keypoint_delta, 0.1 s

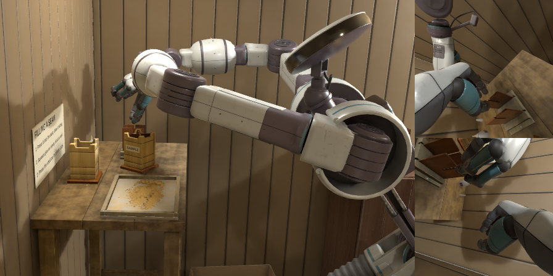R -330 409 2045, -59 64 50, -65 -1 -76, 20, tips 22 38 153, 30 78 155, 6 78 154. L -251 454 1867, -34 94 0, 2 1 -100, 19, tips 21 -39 153, 30 -78 155, 6 -78 154. Base. Camera 1444, 1 27 96, 100 -4 0

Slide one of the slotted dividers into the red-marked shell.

R500500500503500504497500497t500500500i500500499m500500500 L500507500500500505500500495t500496500i500505500m500504500 B500500500
